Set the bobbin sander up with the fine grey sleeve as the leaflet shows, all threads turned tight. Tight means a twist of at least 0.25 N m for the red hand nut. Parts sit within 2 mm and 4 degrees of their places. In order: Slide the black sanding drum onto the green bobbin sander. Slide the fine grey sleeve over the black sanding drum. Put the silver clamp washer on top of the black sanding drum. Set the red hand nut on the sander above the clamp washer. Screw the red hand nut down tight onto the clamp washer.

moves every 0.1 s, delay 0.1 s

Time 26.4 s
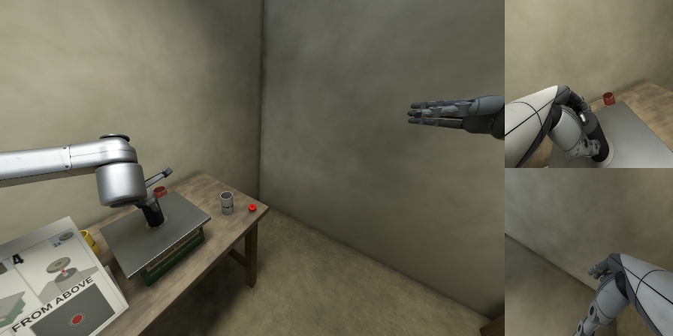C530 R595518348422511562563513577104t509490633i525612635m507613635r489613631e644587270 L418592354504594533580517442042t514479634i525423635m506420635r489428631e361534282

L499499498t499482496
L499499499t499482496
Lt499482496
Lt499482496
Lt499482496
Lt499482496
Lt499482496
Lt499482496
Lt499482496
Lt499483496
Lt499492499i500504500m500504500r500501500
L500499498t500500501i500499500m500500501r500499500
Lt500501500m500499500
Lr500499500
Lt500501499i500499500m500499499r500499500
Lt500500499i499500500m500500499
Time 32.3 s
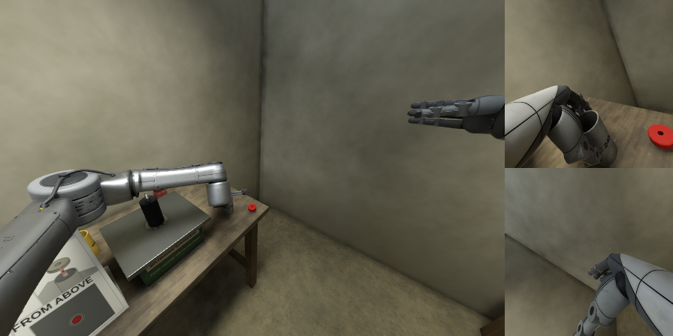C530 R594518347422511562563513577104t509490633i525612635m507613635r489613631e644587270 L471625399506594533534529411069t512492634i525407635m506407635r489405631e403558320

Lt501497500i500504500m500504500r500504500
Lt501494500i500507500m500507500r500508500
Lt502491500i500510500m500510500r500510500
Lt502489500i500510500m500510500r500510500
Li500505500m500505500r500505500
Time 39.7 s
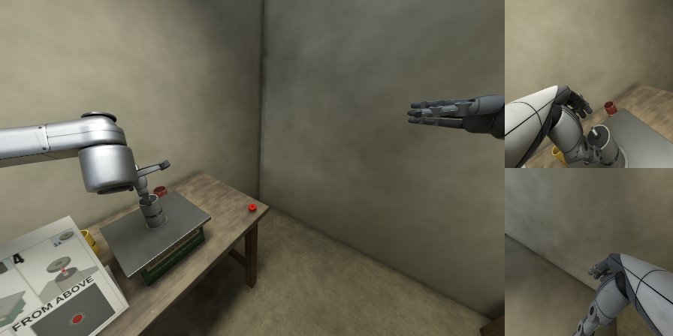C530 R595517348422511562563513577104t509490633i525612635m507613635r489613631e644587271 L418577353494595530568526431065t512490634i525408635m506409635r489409631e362527279

L493450498499486498500
L486453494499484498500e508479499
L476462489499483498500t500502500i500498500m500498500r500497500e504474488
L466473485499482497500e500474478
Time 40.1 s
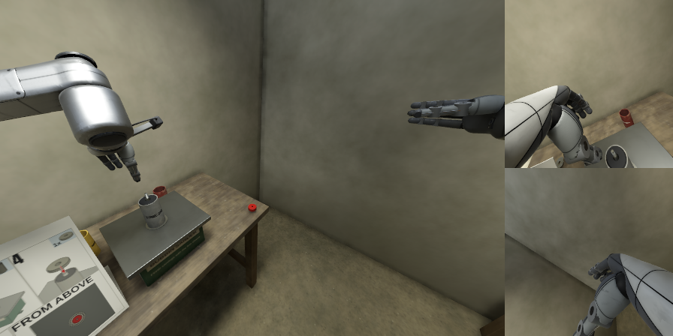C530 R595518348422511562563513577104t509490633i525612635m507613635r489613631e644587270 L413556351491596527582523447065t512490634i525409635m506408635r489408631e365518279

L458486483499483497500i500498500r500498500e493484472
L454498481499485498500
L452507480500486499500
L452512480501488499500
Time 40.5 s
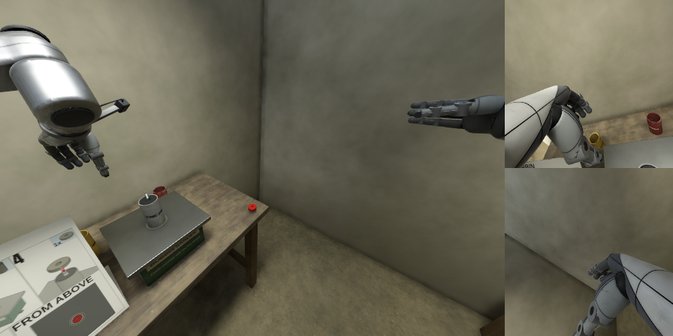C530 R595518348422511562563513577104t509490633i525612635m507613635r489613631e644587271 L395552344489597523593519468069t512492634i525407636m506407635r489406631e362512267

L453513480501489499500
L454513479500489500500
L454513479501489500500
L454514480501490499500
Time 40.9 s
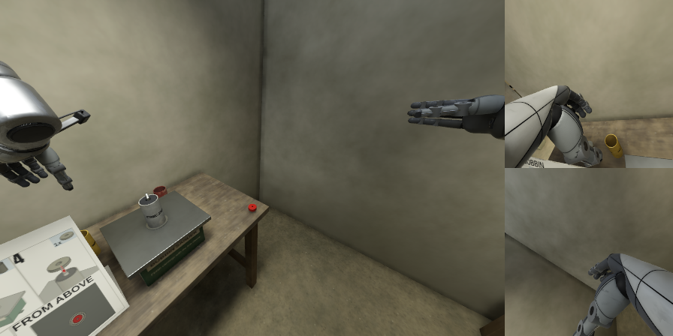C530 R595517348422511562563513577104t509490633i525612635m507613635r489613631e644587271 L375558336486596522597518484069t512492634i525407636m506407635r489406631e355517253

L454514480501490499500
L454513480501489500500
L455516480501489500500
L457520480501488499500
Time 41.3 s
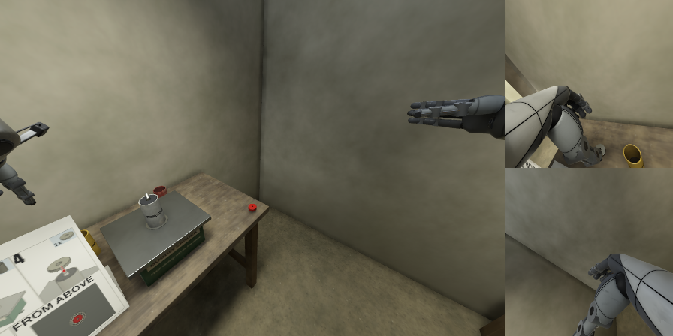C530 R595517348422511562563513577104t509490633i525612635m507613635r489613631e644587271 L355564327484596521599516500069t512492634i525407636m506407635r489406631e351521240

L460524482500488498500
L463530484498488497500
L468537487496487496500
L474541490496487495500
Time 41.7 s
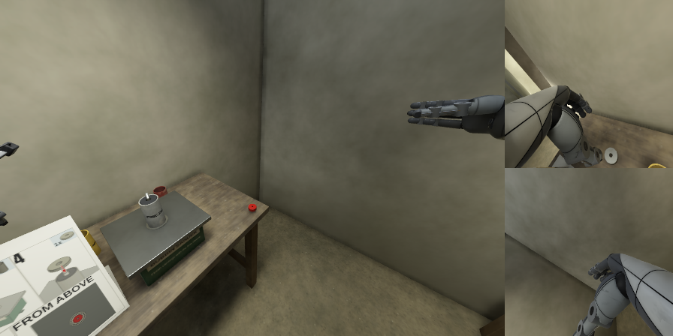C530 R595517348422511562563513577104t509490633i525612635m507613635r489613631e644587271 L337577320485597517598512518069t512492634i525407636m506407635r489406631e350523232

L481545492496488495500
L486548493496488495500
L491549496496489495500
L494549497496490495500e500509527
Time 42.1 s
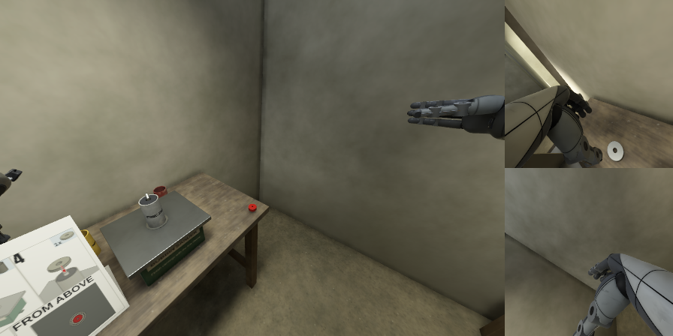C530 R595517348422511562563513577104t509490633i525612635m507613635r489613631e644587271 L330597317491599508593506535069t512492634i525407636m506407635r489406631e349526238

L495548498496490496500
L496546498497490496500
L497541498497491496500
L497532498498493497500
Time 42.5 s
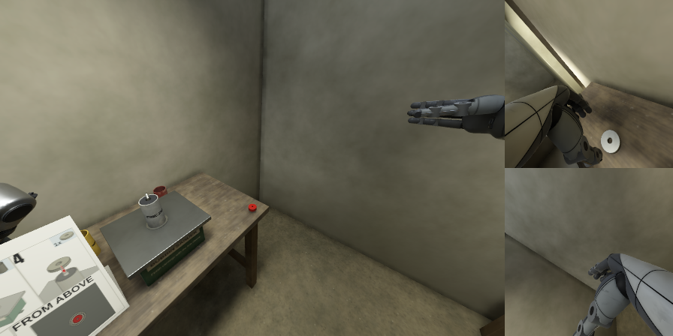C530 R595517348422511562563513577104t509490633i525612635m507613635r489613631e644587271 L328619316497600501587502549069t512492634i525407636m506407635r489406631e349531249

L498519498499496498500
L500506499
hold
hold
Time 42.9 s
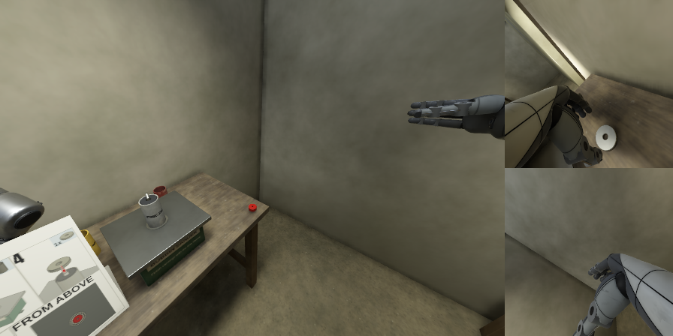C530 R595517348422511562563513577104t509490633i525612635m507613635r489613631e644587271 L327626316499600499584501554069t512492634i525407636m506407635r489406631e349535254

L500499499
hold
hold
L501499499
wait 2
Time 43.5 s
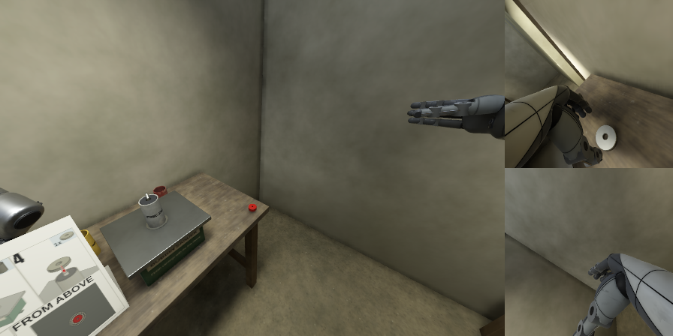C530 R595517348422511562563513577104t509490633i525612635m507613635r489613631e644587271 L327626316499600499585501553069t512492634i525407636m506407635r489406631e349535253

L500501500
L499511501
L499523501t500498500i500501500m500502500r500502500
L498528501t500497500m500501500r500503500
